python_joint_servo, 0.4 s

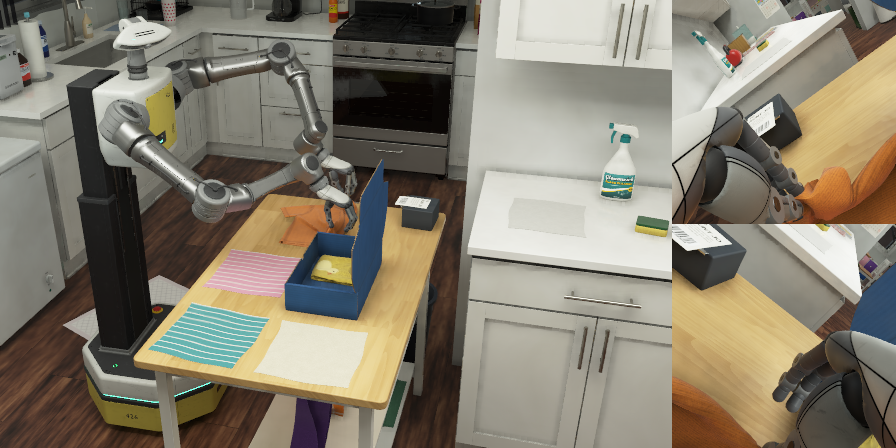R joints 55 28 -58 86 27 -76 66, 759 -84 85, 0 -1 -100, 100 -4 0, 38, tips 14 24 134, 25 78 135, 6 77 136, -11 78 132. L joints 98 40 -118 89 -142 41 -73, 737 136 95, 22 -1 -98, -98 4 -22, 0, tips 17 -40 135, 26 -54 136, 8 -54 137, -11 -51 131. Torso joints 741. Base. Camera 1223 -2333 1245, -19 87 -45, 98 21 0
right.servo_j([0.965, 0.491, -1.015, 1.492, 0.476, -1.325, 1.149])
right.gripper.move(0.038)
right.move_thumb(0.014, 0.024, 0.134)
right.move_index(0.025, 0.078, 0.135)
right.move_middle(0.006, 0.077, 0.136)
right.move_ring(-0.011, 0.078, 0.132)
left.servo_j([1.705, 0.706, -2.052, 1.551, -2.476, 0.715, -1.279])
left.gripper.move(0.000)
left.move_thumb(0.017, -0.040, 0.135)
left.move_index(0.026, -0.054, 0.136)
left.move_middle(0.008, -0.054, 0.137)
left.move_ring(-0.011, -0.051, 0.131)
torso.move(0.741)
base.move(0.000, 0.000, 0.000)

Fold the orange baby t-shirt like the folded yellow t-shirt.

right.servo_j([0.930, 0.503, -1.018, 1.548, 0.450, -1.345, 1.172])
right.move_middle(0.007, 0.077, 0.136)
right.move_ring(-0.011, 0.078, 0.131)
left.servo_j([1.660, 0.731, -2.015, 1.670, -2.623, 0.838, -1.176])
left.move_thumb(0.019, -0.053, 0.131)
left.move_index(0.023, -0.046, 0.133)
left.move_middle(0.007, -0.048, 0.134)
